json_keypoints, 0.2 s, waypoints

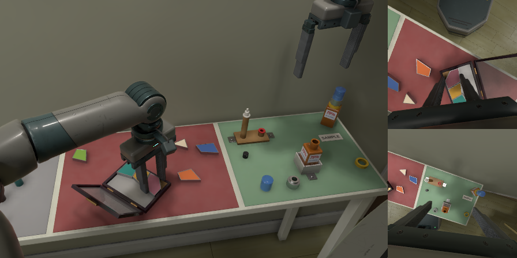R 599 -433 1049, 0 0 -100, -6 -100 0, 128. L 608 22 808, 0 0 -100, -39 92 0, 46. Camera 85 150 1489, 67 -31 -68, -40 -92 2
{"right": {"points": [598.8, -433.7, 1169.4, 603.2, -359.5, 1049.6, 594.0, -507.2, 1049.2]}, "left": {"points": [608.4, 21.7, 928.3, 595.1, 52.4, 808.4, 620.7, -8.8, 808.2]}}

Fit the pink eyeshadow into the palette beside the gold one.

{"right": {"points": [598.7, -433.1, 1169.6, 602.5, -359.4, 1049.5, 594.6, -507.2, 1049.7]}, "left": {"points": [608.8, 21.5, 928.6, 594.8, 54.5, 808.7, 621.0, -11.0, 808.4]}}
